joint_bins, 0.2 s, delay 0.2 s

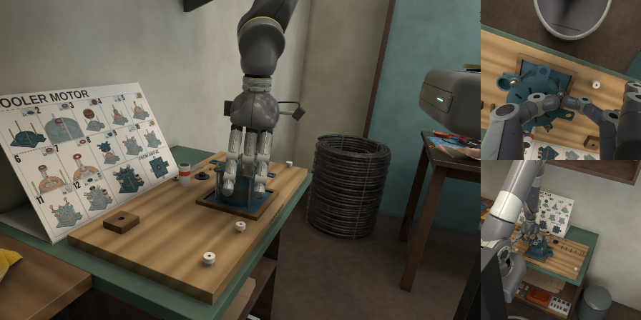R joints 17 37 20 127 -40 25 -75, 474 10 123, 0 0 -100, -16 99 0, 2, tips 0 -14 159, 30 115 166, 0 12 161, -30 109 169. Torso joints 884. Camera 305 635 379, 28 -90 -34, -95 -32 6

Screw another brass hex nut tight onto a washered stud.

128 128 128 128 128 128 128 0 128 128 128 128 128 128 128 128 128 128 128 128 128
